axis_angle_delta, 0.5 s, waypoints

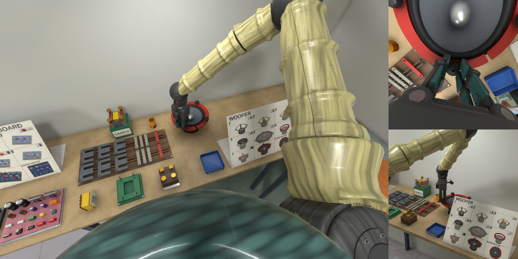R 704 -155 133, 0 0 -100, -79 -61 0, 25. Base. Head -19 52. Camera 121 -25 846, 58 -20 -79, -33 -94 0

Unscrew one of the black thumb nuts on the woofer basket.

position: 0.0 0.0 0.0; rotation: 0.00 0.00 -1.00 42.7; gripper: 3.7
base: 0.0 0.0 0.0
